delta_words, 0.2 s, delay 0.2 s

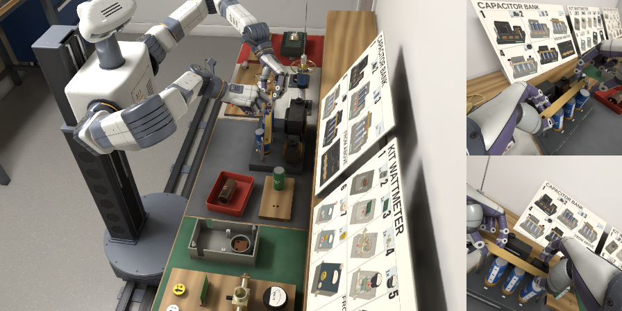R 27 804 1020, 42 91 7, 90 -40 -17, 36, tips 15 21 124, 24 72 125, 7 72 125, -10 40 66, -21 39 60. L 72 839 1142, -21 83 -52, -84 12 53, 18, tips 15 -26 125, 24 -61 127, 6 -56 124, -10 -43 56, -22 -42 51. Base. Camera 986, -5 69 72, 100 7 0

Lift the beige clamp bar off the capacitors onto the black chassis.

R right 18 down 30 away 4 tipaway 2 ccw 3 tipright 3t500500500i500501500m500500500r500500500l500500500 L left 1 cw 1 close 15t495484496i498513496m500501499r500500500l501501501 B500500500
